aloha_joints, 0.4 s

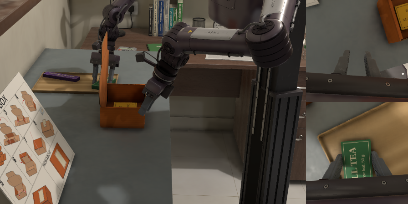R joints 66 77 -111 83 -30 13 50, 416 -452 21, 23 26 -94, 75 -66 0, 57. L joints 58 51 -85 119 -52 -34 97, 418 83 131, 32 -29 -90, -67 -74 0, 30. Torso joints 832. Base. Camera 887 1387 739, -33 -86 -39, -94 35 2
[1.011, 0.899, -1.491, 2.083, -0.903, -0.596, 1.699, 0.27, 1.154, 1.351, -1.946, 1.454, -0.517, 0.229, 0.865, 0.52, 0.832, 0.000, 0.000, 0.000]

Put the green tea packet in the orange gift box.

[1.011, 0.900, -1.491, 2.085, -0.902, -0.597, 1.699, 0.27, 1.202, 1.413, -1.917, 1.529, -0.592, 0.200, 0.854, 0.49, 0.832, 0.000, 0.000, 0.000]
